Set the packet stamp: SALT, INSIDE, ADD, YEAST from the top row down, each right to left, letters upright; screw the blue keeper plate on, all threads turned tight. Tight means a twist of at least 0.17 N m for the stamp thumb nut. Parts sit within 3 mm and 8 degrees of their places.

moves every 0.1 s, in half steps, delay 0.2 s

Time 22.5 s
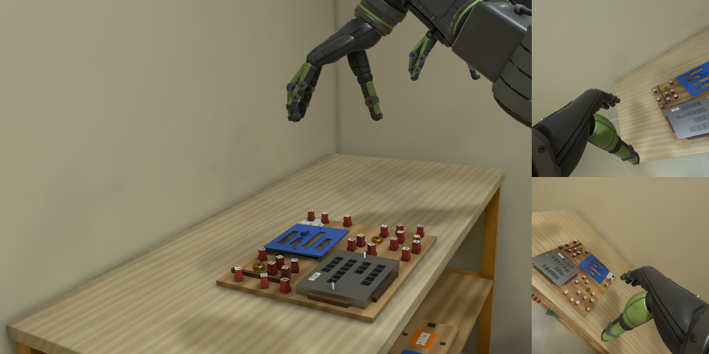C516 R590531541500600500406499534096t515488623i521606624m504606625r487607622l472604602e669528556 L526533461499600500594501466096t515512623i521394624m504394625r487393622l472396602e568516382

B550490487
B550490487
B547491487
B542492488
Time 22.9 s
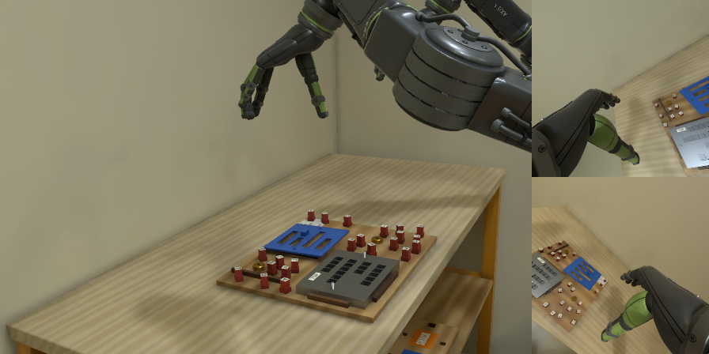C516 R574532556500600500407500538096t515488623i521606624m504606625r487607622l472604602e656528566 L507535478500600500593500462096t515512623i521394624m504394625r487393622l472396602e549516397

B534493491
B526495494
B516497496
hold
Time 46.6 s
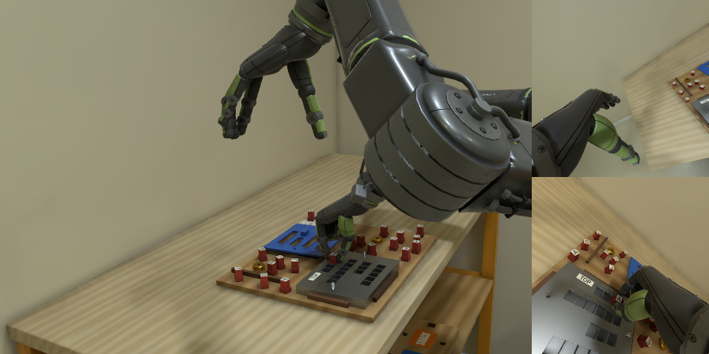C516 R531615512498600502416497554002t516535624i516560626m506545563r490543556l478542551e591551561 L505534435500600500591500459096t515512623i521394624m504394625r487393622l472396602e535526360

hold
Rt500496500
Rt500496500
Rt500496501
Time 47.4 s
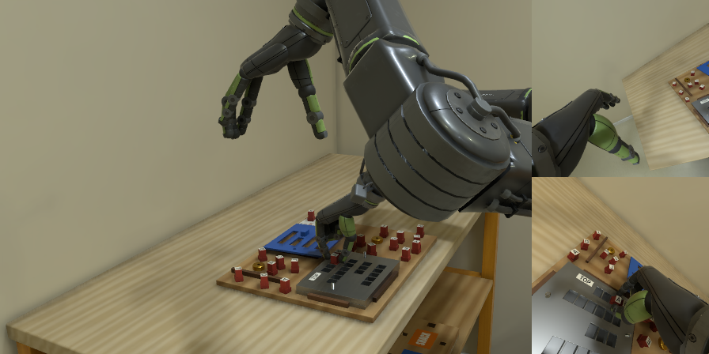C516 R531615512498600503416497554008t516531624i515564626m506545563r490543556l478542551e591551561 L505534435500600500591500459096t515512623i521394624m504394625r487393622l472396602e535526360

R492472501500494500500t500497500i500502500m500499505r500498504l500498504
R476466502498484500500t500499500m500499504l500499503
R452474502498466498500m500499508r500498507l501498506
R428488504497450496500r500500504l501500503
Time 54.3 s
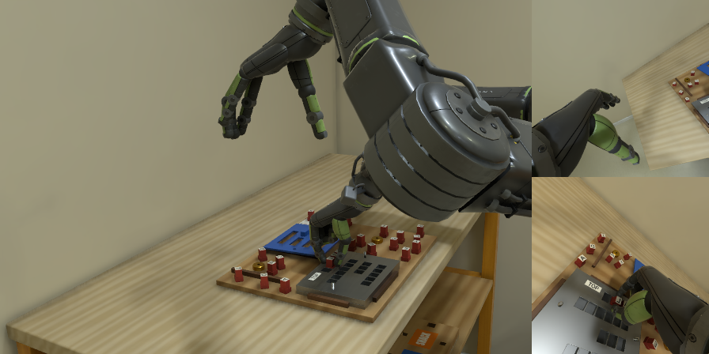C516 R528615508500600501417500556008t514531624i516561625m507545562r490542556l478541551e587548557 L505534435500600500591500459096t515512623i521394624m504394625r487393622l472396602e535526360

R476462500500486500500t501498500i500503500m500497506l501498505
R445472499500472500500i499502500m500499504r500499506l500499503
R414486497498456502500m500500502l501497504
R391496494498444500500m500500502r500499505e482504481
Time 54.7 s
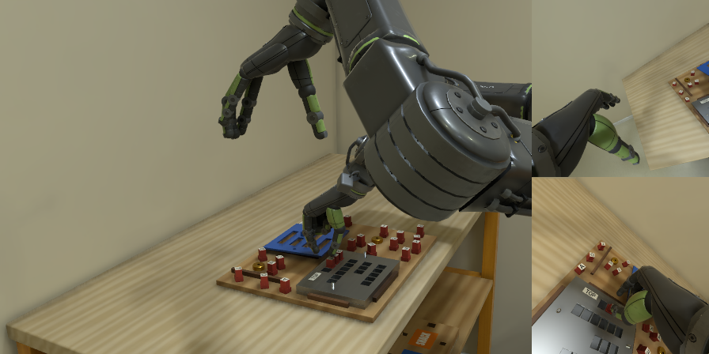C516 R523608507501600501413500549009t515530624i516565625m507543567r490541560l478540555e587544557 L505534435500600500591500459096t515512623i521394624m504394625r487393622l472396602e535526360

R381500494498438500500r500500502l501499503e475508470
R388498495498442502500m500500502r500500502e469514461
R398498495498448502500m499500502
R420502498499458504500l500501501
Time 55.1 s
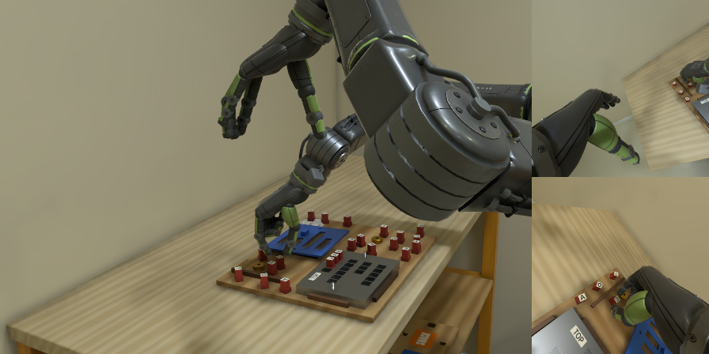C516 R499608506501600500400501509010t515529624i515566625m507543570r490540565l479538558e583544552 L504534435500600500591500459096t515512623i521394624m504394625r487393622l472396602e535526360

R447512499499470504500m500500502
R474514500500484502500m500500502
R492512499m500500502
Rm500500502
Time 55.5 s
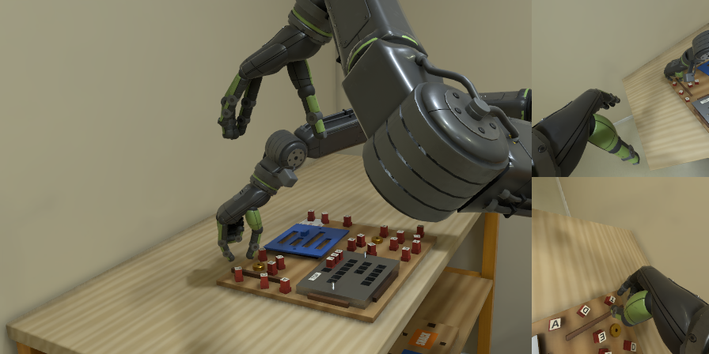C516 R483609506500600500402500482010t515529624i515566625m506543571r490540566l478539559e576550543 L504534435500600500591500459096t515512623i521394624m504394625r487393622l472396602e535526360

R504502501m500501502
hold
hold
R502498500
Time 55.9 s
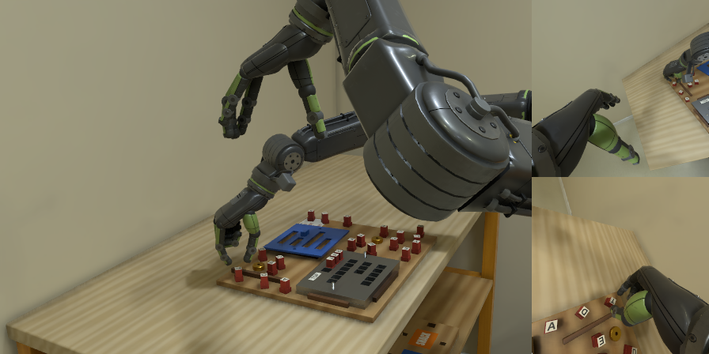C516 R482611506500600501402500481011t515529624i515566625m506543574r490540566l478539559e575552541 L505534435500600500591500459096t515512623i521394624m504394625r487393622l472396602e535526360

hold
hold
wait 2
R502508500
R502518498t500503499i500497499m500500499
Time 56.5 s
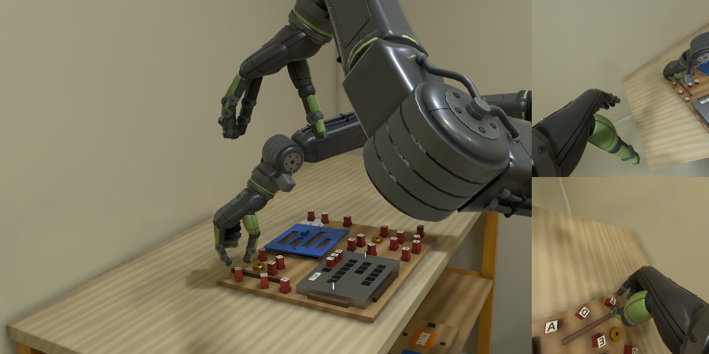C516 R482611506500600501402500481011t515529624i515566625m506544574r490540566l478539559e575552541 L505534435500600500591500459096t515512623i521394624m504394625r487393622l472396602e535526360

R504524497t500499500i500501500m499500500
R504520499t500503500i501497500m500500499
R502510502i500498501m500500501
hold
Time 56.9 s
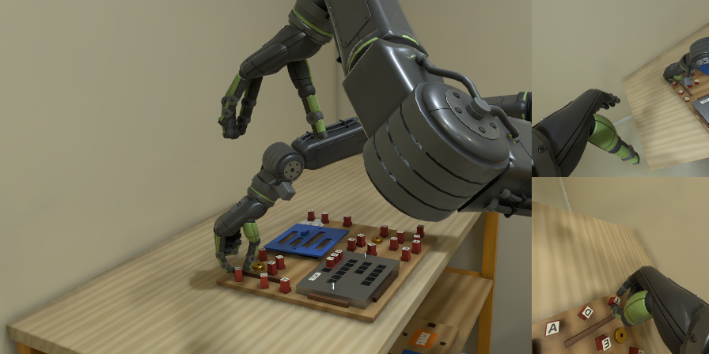C516 R482615505500600501402500481010t515530624i515565625m506543574r490540566l478539559e575554540 L505534435500600500591500459096t515512623i521394624m504394625r487393622l472396602e535526360

Rt500503500i500496500
Ri500495500
Rt499503501i500495500
Rt499503500i500496500
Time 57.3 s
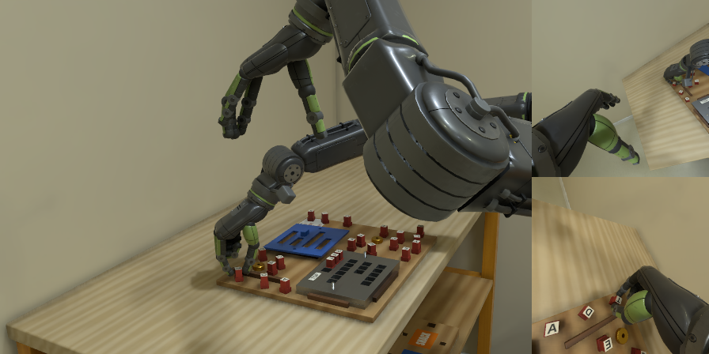C516 R482616505500600501402500481005t515533624i516561625m506543575r490540566l478539559e575555540 L505534435500600500591500459096t515512623i521394624m504394625r487393622l472396602e535526360

Rt500500499i500498499
Rt501504498i501494498m500500498r500500499l501500499
Rt502509497i502490496m500500497r500500497l501500497
Rt502511497i502490497
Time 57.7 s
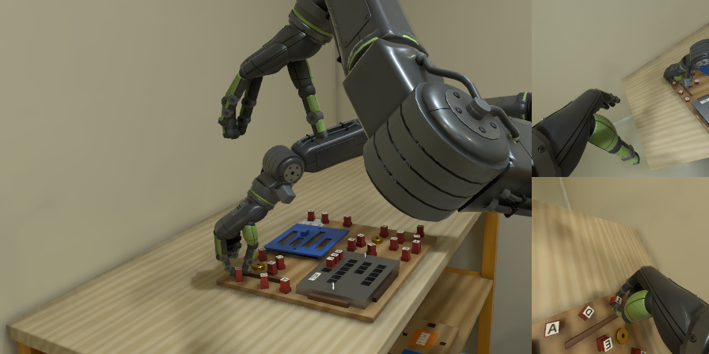C516 R482616505500600501402500481003t515533624i516558625m506544574r490540566l479539559e575555540 L505534435500600500591500459096t515512623i521394624m504394625r487393622l472396602e535526360

R504490501t501511497m500500497r500500497
R504478501i501491497m500500497r500500497l501500498
R504458501500496500500m500500497l501500498
R508444501500488500500m500500497r500500497l500500498e503468508
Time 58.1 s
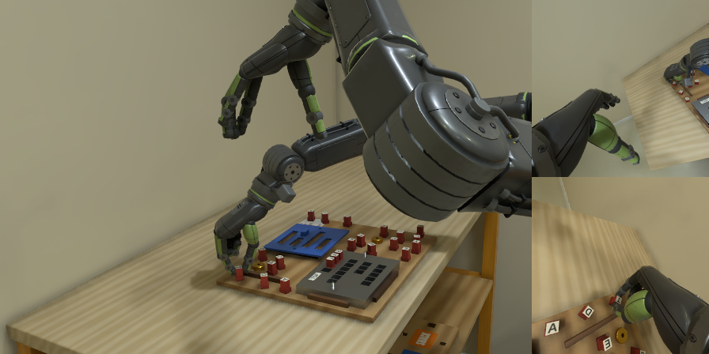C516 R482615505500600501402500481001t516534624i516558625m506544571r490540562l479539557e575555540 L505534435500600500591500459096t515512623i521394624m504394625r487393622l472396602e535526360

R520452499504472499500m500500497r500501497l500500498e506474513
R534470498506452497500
R546488498510436496500m500500497r500501497l500501498
R552492497510424498500
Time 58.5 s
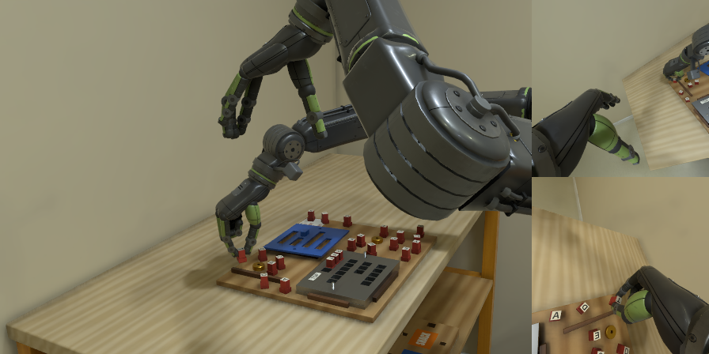C516 R485606505500600503406501466001t515534624i516557625m507544567r490540559l479539554e576549542 L505534435500600500591500459096t515512623i521394624m504394625r487393622l472396602e536525360

R556498496512420498500
R556498496512418500500m500501497r500501499l500501499
R556498496511418502500
R557498498511418504500e503504504
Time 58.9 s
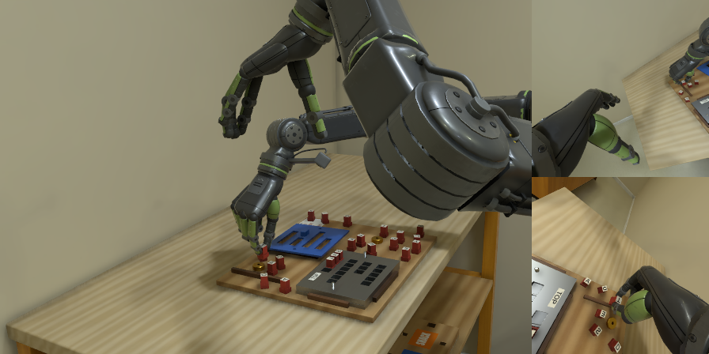C516 R496605505498599511439508421001t515534624i516557625m507544565r490541557l478540552e579552547 L505534436500600500591500459096t515512623i521394624m504394625r487393622l472396602e535526360

R559500500511418506500r500501499l500501499e507502507
R559498500510418508500e505502507
R559500502508418509500e508506509
R557498502508420511500e506500509
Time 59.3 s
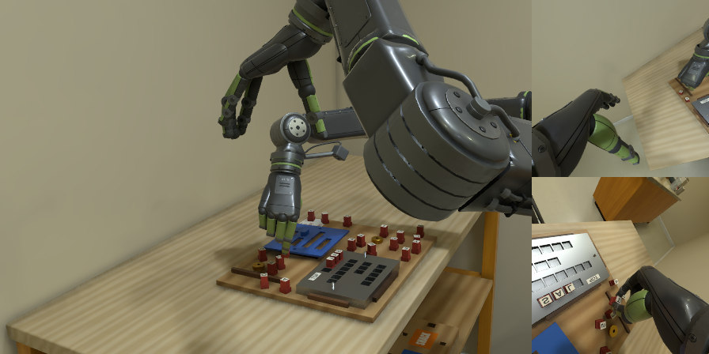C516 R509605504483598514504515401002t515534624i516557625m507545563r490542556l478542551e581554549 L505534435500600500591500459096t515512623i521394624m504394625r487393622l472396602e535526360

R557498502506420511500
R555498503504420511500
R551502503500426510500
R543504505500436510500
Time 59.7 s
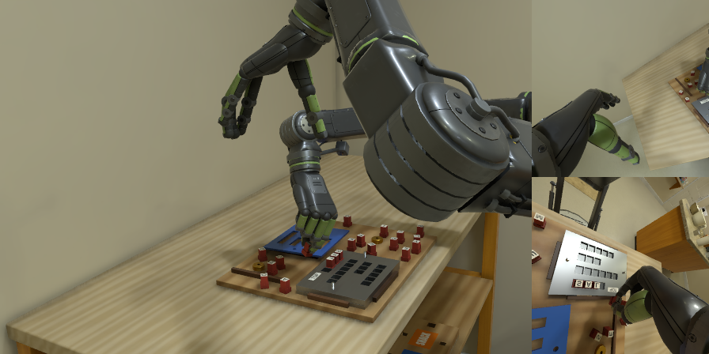C516 R519605504470595506552522418002t515534624i516557625m507545563r490542556l478542551e583554552 L505534435500600500591500459096t515512623i521394624m504394625r487393622l472396602e535526360

R529514503499458506500e505504505
R516524501500476502500
R508524501
R504520499500498500500
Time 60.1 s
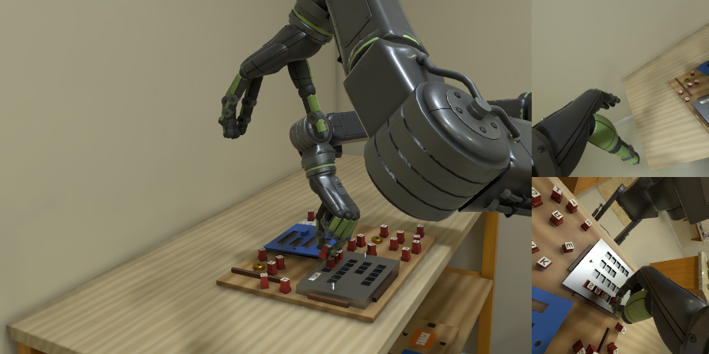C516 R526607504465593492579526445002t515534624i516557625m507545563r490542556l478542551e585556554 L505534435500600500591500459096t515512623i521394624m504394625r487393622l472396602e535526360

hold
hold
hold
hold
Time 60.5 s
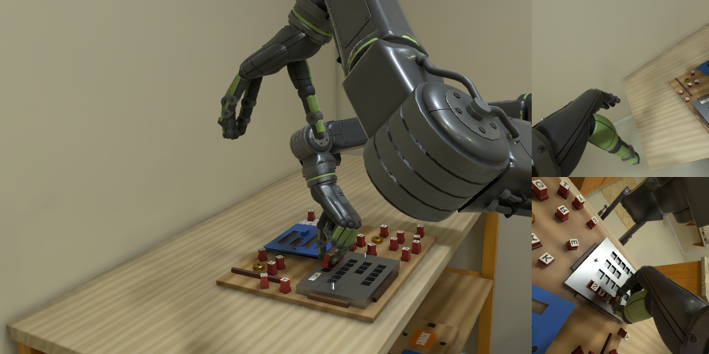C516 R527611503465593492581526447002t515534624i516557625m507545563r490542556l478542551e585558554 L505534435500600500591500459096t515512623i521394624m504394625r487393622l472396602e535526360

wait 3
R502506500500502500500
R502512498499502496500
R506508499502502487500t502510497r499501500
R508500501504500479500
R500500500507500472500
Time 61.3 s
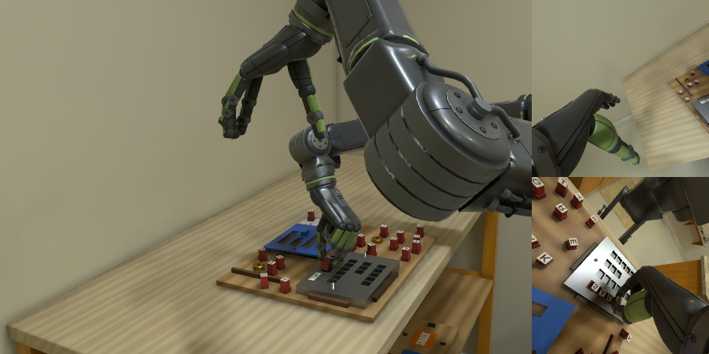C516 R527613503467594492581524446002t515534624i516557625m507545563r490542556l478542551e585559553 L505534435500600500591500459096t515512623i521394624m504394625r487393622l472396602e535526360

R491504497509500468500
R489508496510500466500
R489510496509500468500t502508498i501493498
R496506499505500481500t500503499i500498499
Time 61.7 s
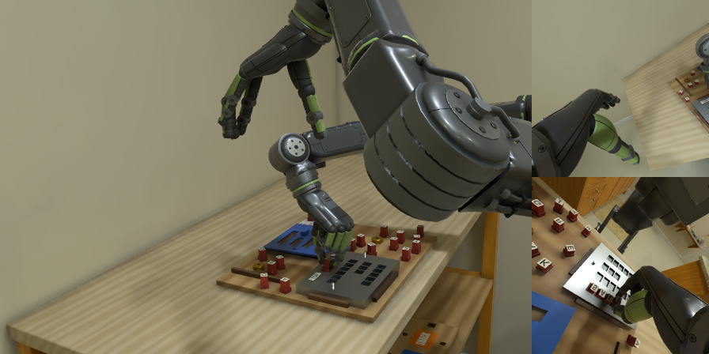C516 R526613503489599497584508447002t515534624i516557625m507545563r490543556l478542551e578559544 L504534435500600500591500459096t515512623i521394624m504394625r487393622l472396602e535526360

Rt500499500i500501500
Rt500497500i500503500
R504500501500500500500t500497500i500503500
hold
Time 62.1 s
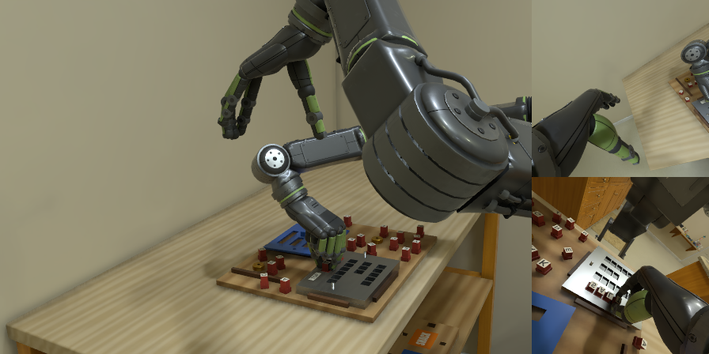C516 R525615502501600500585499447004t516533624i516559625m507545563r490543556l478542551e572559533 L505534435500600500591500459096t515512623i521394624m504394625r487393622l472396602e535526360

R502498500
Rt500498500
R502496502
R502490502
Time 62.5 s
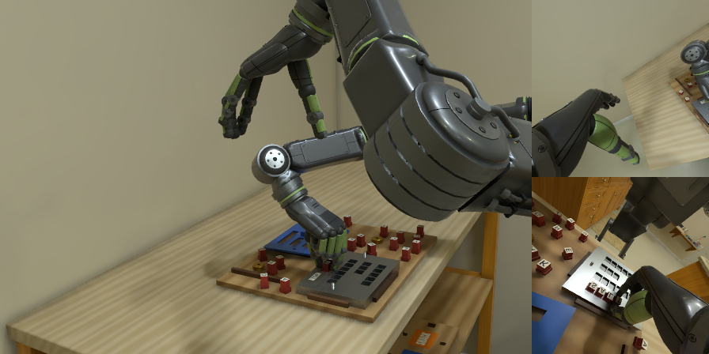C516 R525615502501600500585499447007t516531624i516561625m507545563r490543556l478542551e572559532 L505534435500600500591500459096t515512623i521394624m504394625r487393622l472396602e535526360

R505480503t499501500i499502500m500500502r500499502l500499501
R510466508500508500500m500497504r500500504l501497503
R518458521500518500500t499499500i499504500m500500505r500499504l500499504
R532468543500536502500m500498506r501497504l501498506e540484580
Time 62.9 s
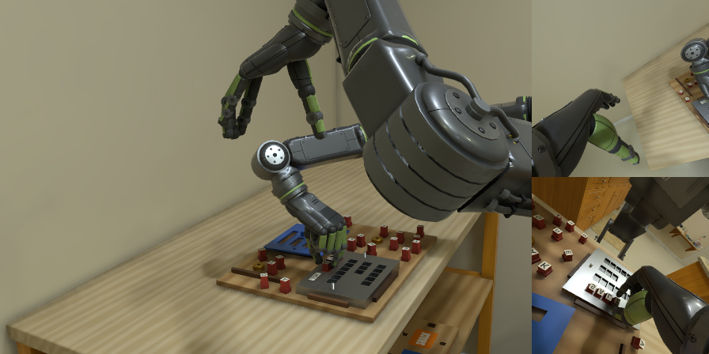C516 R526612503501600500584499446009t515530624i515562625m507545564r490543557l478542551e572558533 L505534435500600500591500459096t515512623i521394624m504394625r487393622l472396602e535526360

R547486563500554502500i500502500m499502505r500497504
R560494577498568500500m500500506r500500503l501499504
R565498584498574500500r500501504
R568498586500576500500r500500502e625502600
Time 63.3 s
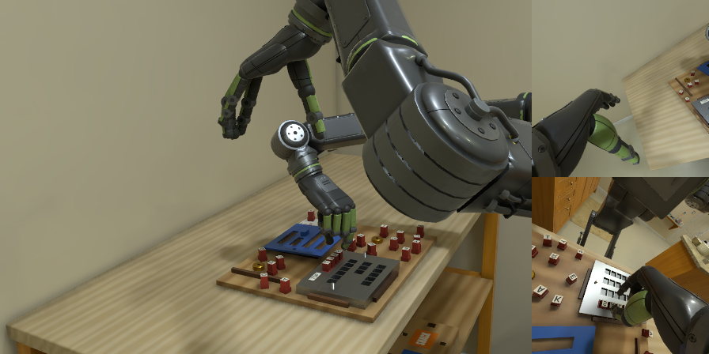C516 R533607513500600501563500422011t515529624i515566625m506544570r490540562l478539557e581556550 L505534435500600500591500459096t515512623i521394624m504394625r487393622l472396602e535526360

R565498584500578500500r500500502l500500501e634498584
R566498586500578500500r500499501e642494569
R566498586500576500500m499500501r500500501e639490551
R563500582500572500500e638486535
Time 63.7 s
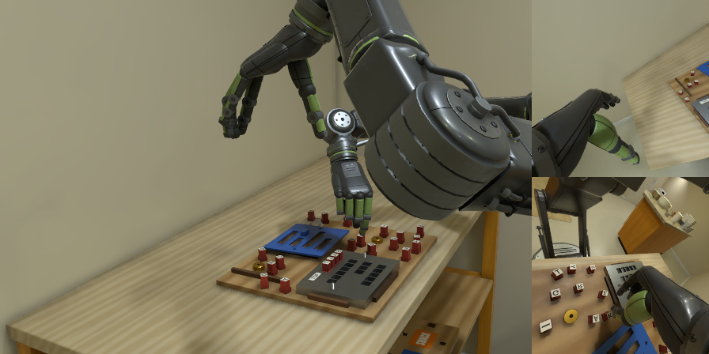C516 R549607534499600500501500400011t515529624i515566625m507544574r490540565l478539559e617556576 L505534436500600500591500459096t515512623i521394624m504394625r487393622l472396602e536526360

R558502575500568500500
R544508557500552500500
R529514538500534500500
R515516518502518500500
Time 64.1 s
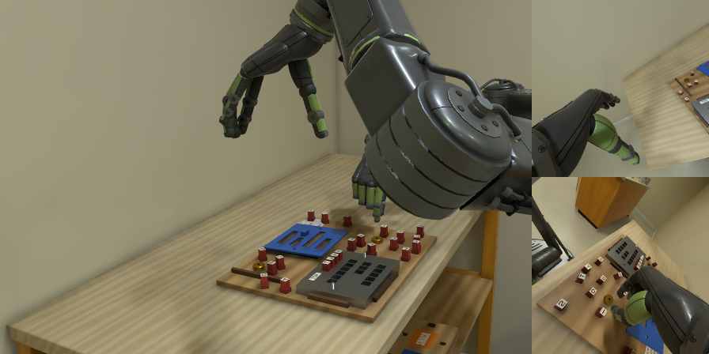C516 R561607549499600500456500410011t515529624i515566625m506543574r490540566l478539559e639554581 L505534436500600500591500459096t515512623i521394624m504394625r487393622l472396602e535526360

R505514505
R502508500
hold
R502498498
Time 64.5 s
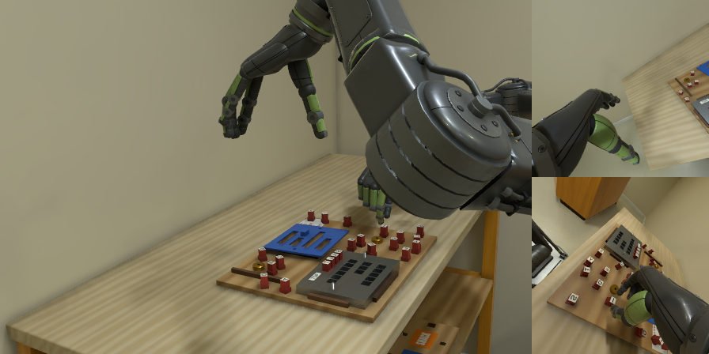C516 R563611553499600501446500416011t515529624i515566625m506543574r490540566l478539559e647554581 L505534436500600500591500459096t515512623i521394624m504394625r487393622l472396602e535526360

hold
hold
hold
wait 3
R501498496
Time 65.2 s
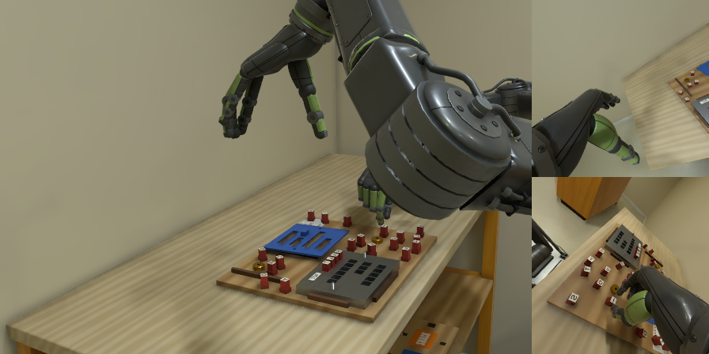C516 R563611553499600501446501416011t515529624i515566625m506543574r490540566l478539559e647554581 L505534436500600500591500459096t515512623i521394624m504394625r487393622l472396602e535526360

hold
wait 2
R501508496498496500500t500502500i500497499
R503518491498494500500t501506499i501493498m500500498r500500498l501500498
R503522493t501501500i500498500m501500500r500499500l501500500
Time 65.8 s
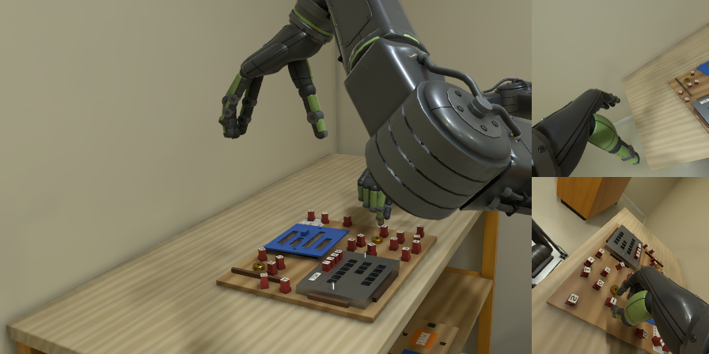C516 R563611552499600501447500415011t515529624i515566625m506543574r490540566l478539559e647555581 L505534436500600500591500459096t515512623i521394624m504394625r487393622l472396602e535526360

R502520498t500504499i500496499m500500498r500500499l501500499
R502510498t500501501i500500501m500500501r500500501l500500501
Ri500498501
Rt500501501r500500501
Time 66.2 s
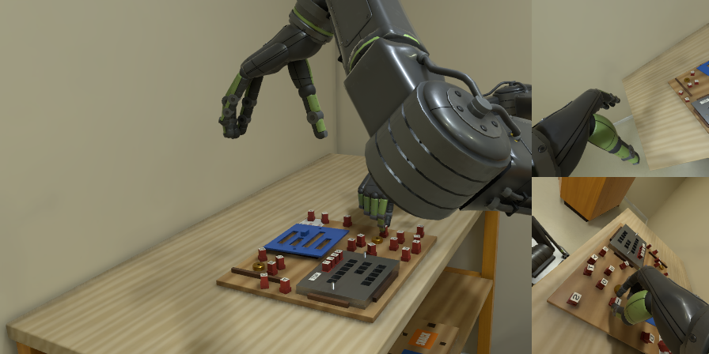C516 R564616552499600500449500414005t515532623i516561624m506543573r490540565l479539559e646556581 L505534436500600500591500459096t515512623i521394624m504394625r487393622l472396602e535526360

Rt500504500i500497500
Rt500501500
Rt501506498i501494498m500500499r500500499l500500499
Rt501509497i502490497m500500497r500500497l501500497
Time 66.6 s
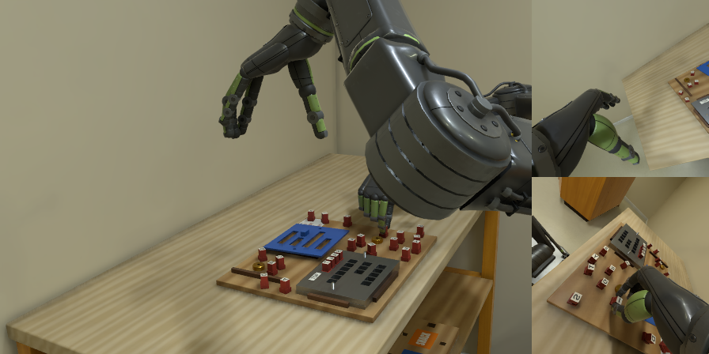C516 R564616551499600500449500414003t515534624i516560626m506543574r490540566l479539559e646556581 L505534436500600500591500459096t515512623i521394624m504394625r487393622l472396602e535526360

Rt501511496i502489496
R502492500m500500497r500500497
R500480500m500500497r500500497l501501497
R499462496500502500500t501510497m500500497
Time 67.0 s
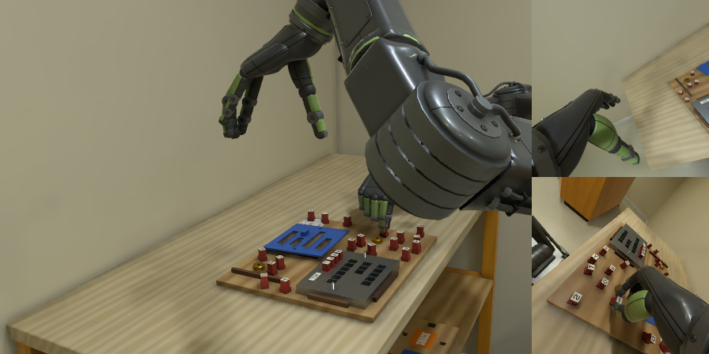C516 R564616552499600500449500414001t515535624i517558625m506543571r490540563l479539557e646556581 L505534436500600500591500459096t515512623i521394624m504394625r487393622l472396602e535526360

R499448492500506500500m500500497r500500497
R491454481496522499500m500500497r500500497l500500498
R482466467491538497500
R475482451488554500500m500500497r500501498l500500498
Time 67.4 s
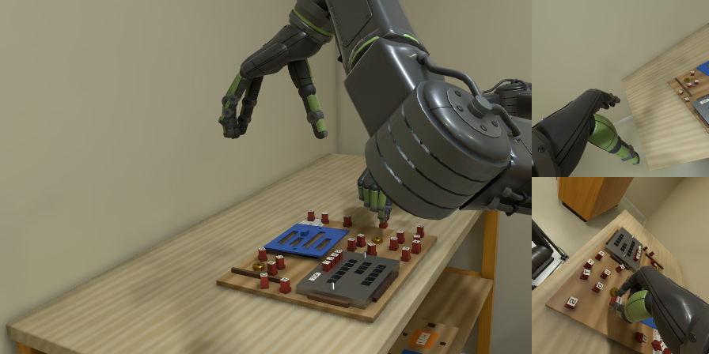C516 R563609551499600500447500415001t515535624i517558625m506544568r490540560l479540554e647554581 L505534436500600500591500459096t515512623i521394624m504394625r487393622l472396602e535526360

R472494446486564502500e508490501
R472500446484564503500e500494500
R475498450487558504500m500501498r499501499l500501499
R479498451489554504500
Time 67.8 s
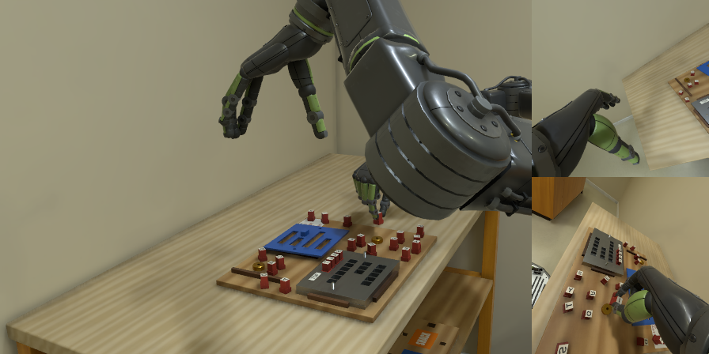C516 R558605542498600492419494441001t515535624i517558625m506544565r490541558l479540552e648552581 L505534436500600500591500459096t515512623i521394624m504394625r487393622l472396602e535526360

R480498455489552506500
R478500455489552508500i501491497r500501499l500501499
R478498455491552508500
R475498448492560510500e433558487
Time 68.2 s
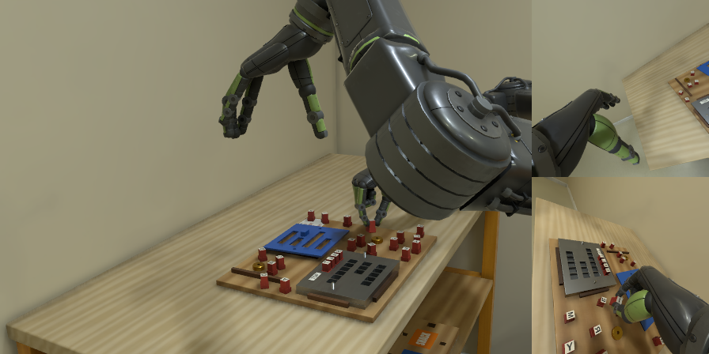C516 R552605531490598485403487480001t515535624i517558625m506545563r490541557l479541551e646554581 L505534436500600500591500459096t515512623i521394624m504394625r487393622l472396602e535526360

R469498440490568514500
R470498442491568516500
R475500450495558515500
R486512466498538511500
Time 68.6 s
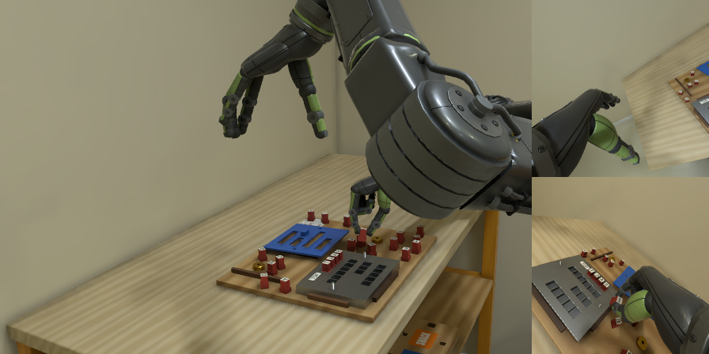C516 R545605518474596486407479530001t515535624i516558625m506545563r490542556l478542551e625569576 L505534436500600500591500459096t515512623i521394624m504394625r487393622l472396602e535526360

R495526483499520504500
R501526496500508500500
R502518500
R502510502
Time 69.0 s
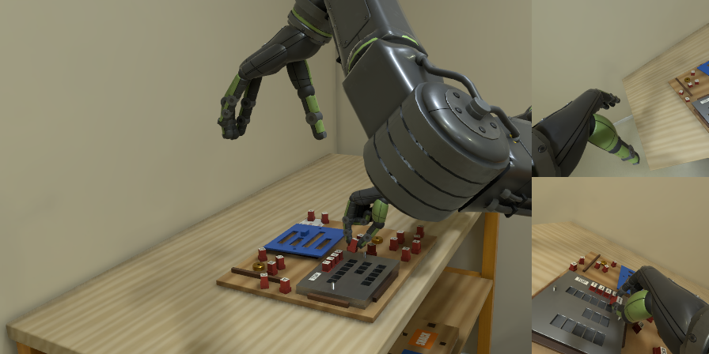C516 R541608512465593492419474552001t515535624i516558625m506545563r490542556l478542551e616577570 L504534435500600500591500459096t515512623i521394624m504394625r487393622l472396602e535526360

hold
hold
hold
hold
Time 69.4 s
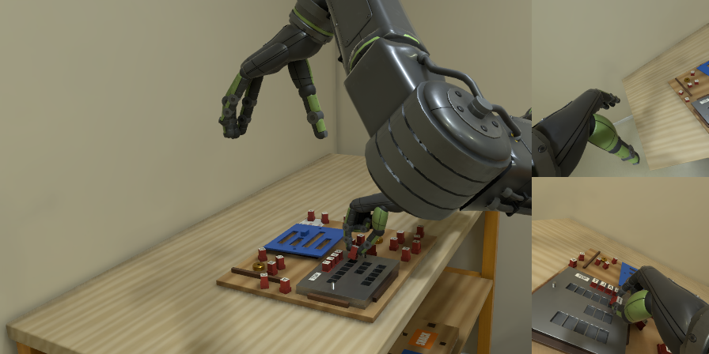C516 R541611512465593492419474553001t515535624i516558625m506545563r490542556l478542551e616579569 L505534436500600500591500459096t515512623i521394624m504394625r487393622l472396602e535526360

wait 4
R502498502
hold
hold
hold
R502504498503504504500
R501508496503508506500e486510490
R504504497505506495500
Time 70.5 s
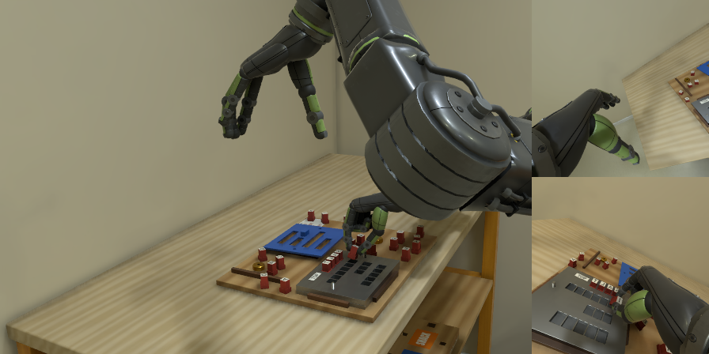C516 R541611512465593493419474553001t515535624i516558625m506545563r490542556l478542551e615580568 L505534436500600500591500459096t515512623i521394624m504394625r487393622l472396602e535526360

R506500501507502481500
R500500500507500472500t502510497r500501499
R491504497509500468500
R487508496508500464500
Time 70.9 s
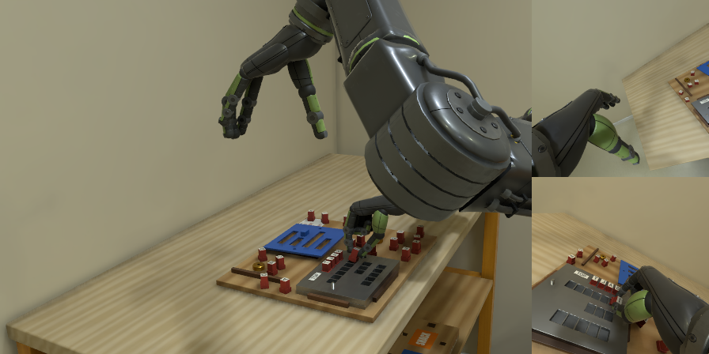C516 R542612512472596498419478555001t515535624i516558625m506545563r490542556l478542551e609578566 L505534435500600500591500459096t515512623i521394624m504394625r487393622l472396602e535526360

R487508496506500466500t501507498i501492498
R493504497505500481500t500503499i500497499
Rt500499500i500501500
Rt500497500i500503500
